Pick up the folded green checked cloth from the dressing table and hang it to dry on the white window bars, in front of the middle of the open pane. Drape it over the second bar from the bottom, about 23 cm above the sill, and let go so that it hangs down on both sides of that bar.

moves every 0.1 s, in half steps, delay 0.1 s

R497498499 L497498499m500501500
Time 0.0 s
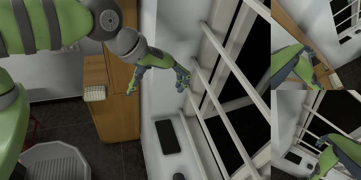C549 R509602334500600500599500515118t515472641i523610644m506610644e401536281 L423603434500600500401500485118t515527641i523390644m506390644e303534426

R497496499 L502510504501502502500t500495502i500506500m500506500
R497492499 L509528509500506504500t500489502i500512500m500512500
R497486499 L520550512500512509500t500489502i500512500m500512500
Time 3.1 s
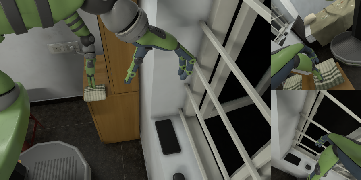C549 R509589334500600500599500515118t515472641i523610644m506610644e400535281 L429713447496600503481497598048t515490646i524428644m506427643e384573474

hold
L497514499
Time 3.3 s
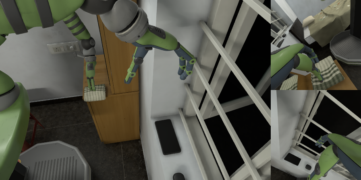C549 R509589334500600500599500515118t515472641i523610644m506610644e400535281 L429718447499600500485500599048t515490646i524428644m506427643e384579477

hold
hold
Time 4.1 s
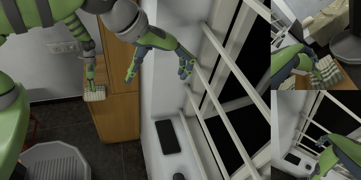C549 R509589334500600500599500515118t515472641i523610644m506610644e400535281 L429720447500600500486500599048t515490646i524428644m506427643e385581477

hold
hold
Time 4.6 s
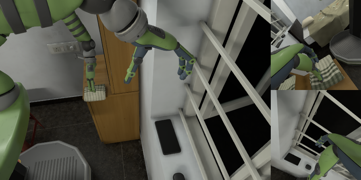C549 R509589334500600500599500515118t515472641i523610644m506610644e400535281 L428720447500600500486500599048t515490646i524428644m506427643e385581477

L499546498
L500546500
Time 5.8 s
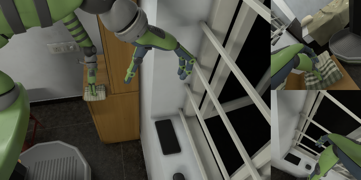C549 R509589334500600500599500515118t515472641i523610644m506610644e400535281 L429730447500600500486500599047t515490646i524428644m506428643e388589480

L499502498t500495500i500505500m500505500
Lt500495500i500504500m500505500
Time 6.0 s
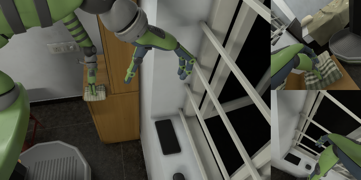C549 R509589334500600500599500515118t515472641i523610644m506610644e400535281 L429730447500600500486500599039t515487646i524433643m506431643e388589480

Lt500495500i500504500
Lt500495500i500505500m500505500
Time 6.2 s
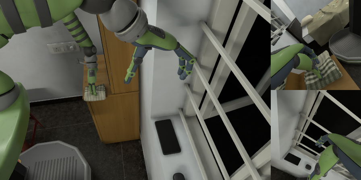C549 R509589334500600500599500515118t515472641i523610644m506610644e400535281 L429730447500600500486500599035t515484646i524435644m506434643e388589480

Lt500495500i500505500m500505500
Lt500495500i500505500m500505500
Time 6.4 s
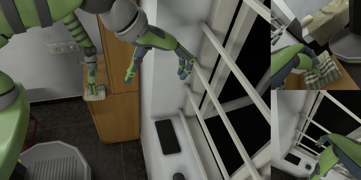C549 R509589334500600500599500515118t515472641i523610644m506610644e400535281 L429730447500600500486500599030t515482647i524438644m506436644e388589480

Lt500495500i499505500m500505500
Lt500495500i499505500m500505500
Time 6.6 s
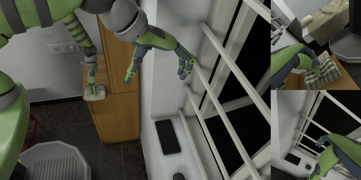C549 R509589334500600500599500515118t515472641i523610644m506610644e400535281 L429730447500600500486500599024t515480647i524441644m506440644e388589480

Lt500495500i500505500m500505500
L498502496t500495500i500505500m500505500
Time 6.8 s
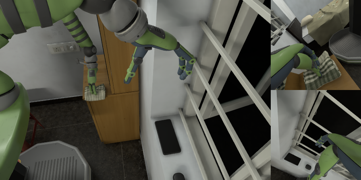C549 R509589334500600500599500515118t515472641i523610644m506610644e400535281 L429730447500600500486500599020t515478647i523444644m506442644e388589480

Lt500495500i500506500m500505500
Lt500495500i500506500m500506500
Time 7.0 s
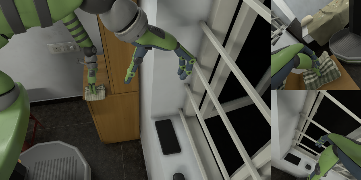C549 R509589334500600500599500515118t515472641i523610644m506610644e400535281 L429730447500600500486500599017t515477647i523446644m506445644e388589480

L497500499t500499500i500507499m500506499
Li499508499m500507499
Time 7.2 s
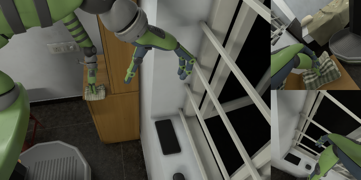C549 R509589334500600500599500515118t515472641i523610644m506610644e400535281 L429730447500600500486500599014t515477647i524448645m506447645e388590480

Li499508499m500507499
Lt500499500i499503499m500507499
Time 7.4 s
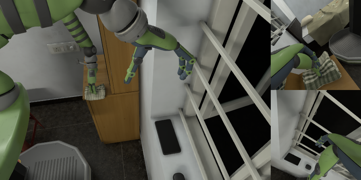C549 R509589334500600500599500515118t515472641i523610644m506610644e400535281 L429730447500600500486500599013t515478647i524451645m506449645e388589480

L498502501t500499500i499504498m500502498
Lt501492500i498507497m500503497
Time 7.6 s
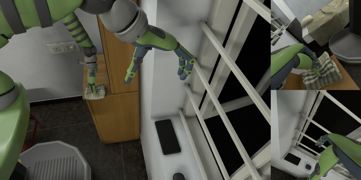C549 R509589334500600500599500515118t515472641i523610644m506610644e400535281 L429730447500600500486500599012t515479647i524453645m506452645e388589480

Lt501485500i497511495m500505496
Lt501479500i496513494m500507497
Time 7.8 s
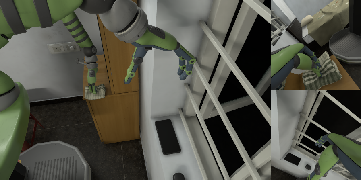C549 R509589334500600500599500515118t515472641i523610644m506610644e400535281 L429730447500600500486500599010t515478647i523454644m506452644e388590480

Li497512494
hold
Lt502481499m499506497
hold
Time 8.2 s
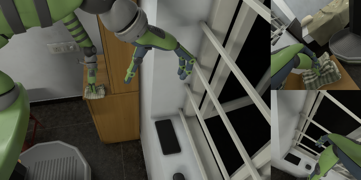C549 R509589334500600500599500515118t515472641i523610644m506610644e400535281 L429730447500600500486500599006t514476647i523456644m507453643e388589480

L497500499
Lt502481500i496512495m499507497
L499502498
Lm500507497
L500502500
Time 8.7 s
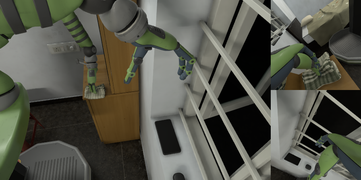C549 R509589334500600500599500515118t515472641i523610644m506610644e400535281 L429730447500600500486500599006t513476647i522456644m506454644e388589480

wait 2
L499496498
L497480499
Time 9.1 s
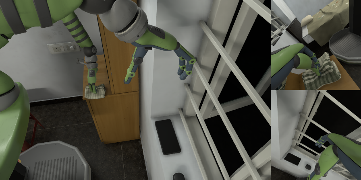C549 R509589334500600500599500515118t515472641i523610644m506610644e400535281 L429730447500600500486500599005t513476647i522456644m506454644e388589480

L495460498500502500500
L494430492
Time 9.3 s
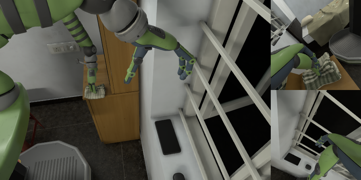C549 R509589334500600500599500515118t515472641i523610644m506610644e400535281 L429729447500600500486500599005t513475647i522457644m506454643e388589480

L492404481
L492384463
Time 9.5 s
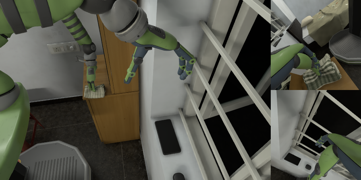C549 R509589334500600500599500515118t515472641i523610644m506610644e400535281 L428724447500600500487500599005t513475647i522457644m506454643e387585479

L493376447
L496382432
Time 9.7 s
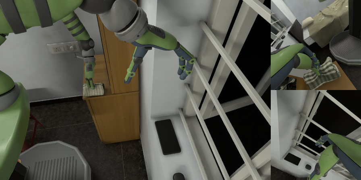C549 R509589334500600500599500515118t515472641i523610644m506610644e400535281 L428715444500600500487500599005t513475647i522457644m506454643e384578477

L499396421
L501416420
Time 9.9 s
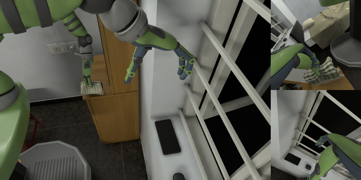C549 R509589334500600500599500515118t515472641i523610644m506610644e400535281 L428706439500600500487500599004t513475647i522457644m506454643e381570473

L504436430
L502458452
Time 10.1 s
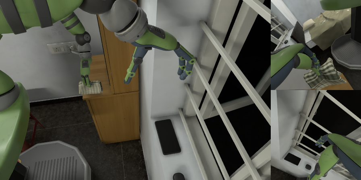C549 R509589334500600500599500515118t515472641i523610644m506610644e400535281 L428700433500600500487500599004t513475647i522457644m506454643e380564469

hold
L498490488
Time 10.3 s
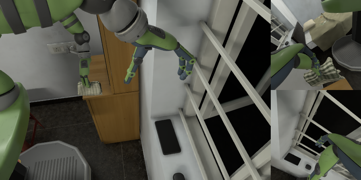C549 R509589334500600500599500515118t515472641i523610644m506610644e400535281 L428697429500600500487500599004t513475647i522457644m506454643e379561467

hold
hold
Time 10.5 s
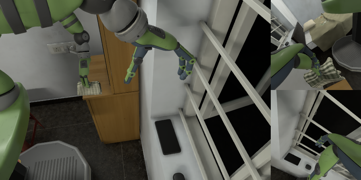C549 R509589334500600500599500515118t515472641i523610644m506610644e400535281 L428696428500600500487500599004t513475647i522457644m506454643e379561466

L499498498
hold
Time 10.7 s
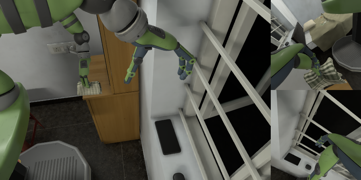C549 R509589334500600500599500515118t515472641i523610644m506610644e400535281 L428696428500600500487500599004t513475647i522457644m506454643e379561466

hold
hold
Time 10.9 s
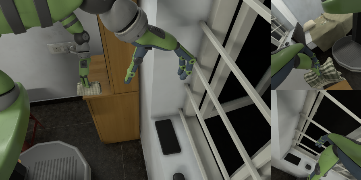C549 R509589334500600500599500515118t515472641i523610644m506610644e400535281 L428696428500600500487500599004t513475647i522457644m506454643e379561466

hold
hold
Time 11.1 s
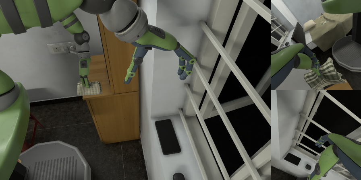C549 R509589334500600500599500515118t515472641i523610644m506610644e400535281 L428696428500600500487500599004t513475647i522457644m506454643e379561466

hold
hold
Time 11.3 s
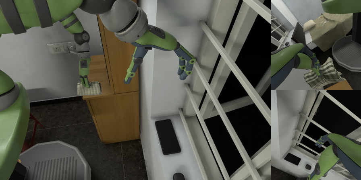C549 R509589334500600500599500515118t515472641i523610644m506610644e400535281 L428696428500600500487500599004t513475647i522457644m506454643e379561466

hold
hold
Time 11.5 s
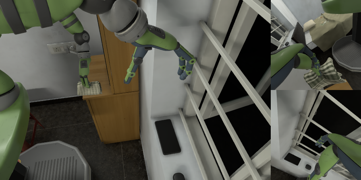C549 R509589334500600500599500515118t515472641i523610644m506610644e400535281 L428696428500600500487500599004t513475647i522457644m506454643e379561466

hold
hold
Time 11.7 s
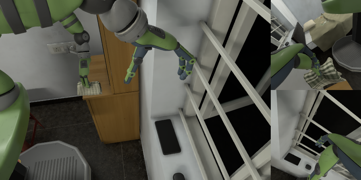C549 R509589334500600500599500515118t515472641i523610644m506610644e400535281 L428696428500600500487500599004t513475647i522457644m506454643e379561466

hold
hold
